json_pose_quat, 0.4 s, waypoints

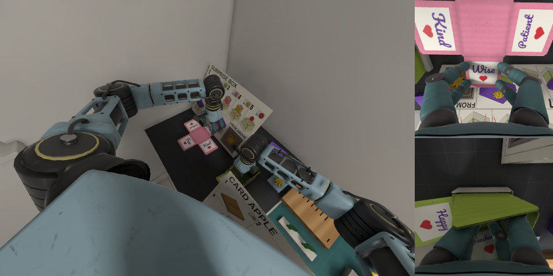R 376 19 43, -2 0 -100, 90 -43 -1, 0, tips 19 21 124, 19 30 140, -19 10 139, -19 -8 139. L 470 228 133, 0 0 -100, 43 90 0, 46, tips 19 30 131, 19 -32 131, -19 -32 131, -19 30 131. Base. Camera 111 38 664, 46 28 -84, 52 -86 0
{"right": {"position": [0.376, 0.019, 0.043], "rotation": [0.002, -0.845, -0.535, 0.008], "gripper": 0.000, "thumb": [0.019, 0.021, 0.124], "index": [0.019, 0.030, 0.140], "middle": [-0.019, 0.010, 0.139], "ring": [-0.019, -0.008, 0.139]}, "left": {"position": [0.470, 0.228, 0.133], "rotation": [0.001, 0.220, 0.975, -0.002], "gripper": 0.046, "thumb": [0.019, 0.030, 0.131], "index": [0.019, -0.032, 0.131], "middle": [-0.019, -0.032, 0.131], "ring": [-0.019, 0.030, 0.131]}, "base": [0.000, 0.000, 0.000]}

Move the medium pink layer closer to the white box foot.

{"right": {"position": [0.380, 0.017, 0.032], "rotation": [0.000, -0.845, -0.535, 0.002], "thumb": [0.019, 0.028, 0.117], "index": [0.019, 0.019, 0.139], "ring": [-0.019, -0.014, 0.140]}, "left": {"position": [0.471, 0.228, 0.132], "rotation": [0.000, 0.220, 0.975, -0.002], "gripper": 0.031, "thumb": [0.019, 0.024, 0.130], "index": [0.019, -0.021, 0.130], "middle": [-0.019, -0.022, 0.129], "ring": [-0.019, 0.022, 0.129]}}
